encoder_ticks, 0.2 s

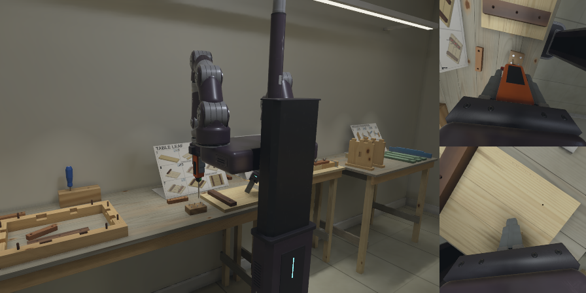R joints 24 36 83 63 115 25 -5, 343 -220 855, 29 29 -91, 71 -71 0, 0. L joints -18 29 23 124 5 4 104, 324 101 1027, 1 -1 -100, -100 -1 -1, 46. Torso joints 886. Base. Camera -877 774 1414, 82 -54 -20, -55 -84 2
2319,2456,2995,2767,3360,2334,1997,0,1840,2379,2310,3456,2104,2090,3230,46,886,0,0,2048

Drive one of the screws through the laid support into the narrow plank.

2316,2476,2992,2750,3363,2334,1997,0,1838,2379,2304,3455,2098,2097,3238,36,885,0,0,2048
